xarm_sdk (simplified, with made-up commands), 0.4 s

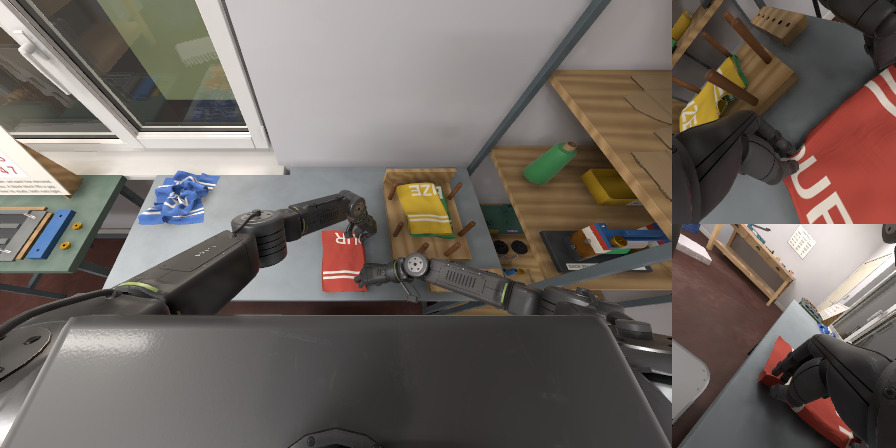R 288 -91 24, 1 25 -97, 0 97 25, 9, tips 12 27 105, 21 49 107, 5 48 106, -8 35 49, -18 34 44. L 457 -91 26, 0 24 -97, 0 97 24, 5, tips 14 -27 104, 20 -43 106, 7 -46 105, -8 -35 49, -18 -34 45. Base. Head 0 62. Camera 118 -2 761, 47 0 -88, 0 -100 0
right.set_servo_cartesian([288.0, -90.5, 23.9, 165.5, 0.4, 179.8])
right.set_gripper_position(95)
right.move_thumb(11.9, 27.3, 104.6)
right.move_index(20.7, 49.2, 107.4)
right.move_middle(5.3, 48.4, 106.0)
right.move_ring(-8.2, 35.1, 49.4)
right.move_little(-18.3, 34.4, 44.5)
left.set_servo_cartesian([457.5, -91.5, 25.9, 165.8, 0.1, -179.8])
left.set_gripper_position(51)
left.move_thumb(13.9, -27.0, 103.9)
left.move_index(20.2, -43.2, 105.8)
left.move_middle(6.7, -45.5, 105.4)
left.move_ring(-8.3, -35.2, 49.4)
left.move_little(-17.8, -33.8, 44.6)
base.move(0.0, 0.0, 0.0)
head.move(0.0, 61.9)

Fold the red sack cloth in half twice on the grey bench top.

right.set_servo_cartesian([288.0, -96.8, 26.3, 165.5, 0.4, 179.8])
right.set_gripper_position(634)
right.move_thumb(12.8, 3.0, 104.1)
right.move_index(19.7, 75.2, 105.4)
right.move_middle(5.5, 75.6, 105.1)
right.move_ring(-8.2, 34.3, 54.1)
right.move_little(-17.8, 33.2, 50.1)
left.set_servo_cartesian([457.5, -98.6, 28.8, 165.8, 0.1, -179.8])
left.set_gripper_position(433)
left.move_thumb(12.2, -12.4, 104.4)
left.move_index(19.6, -65.6, 105.6)
left.move_middle(4.8, -66.5, 105.1)
left.move_ring(-8.2, -34.2, 54.1)
left.move_little(-18.0, -33.5, 49.1)
base.move(0.0, -0.1, 0.0)
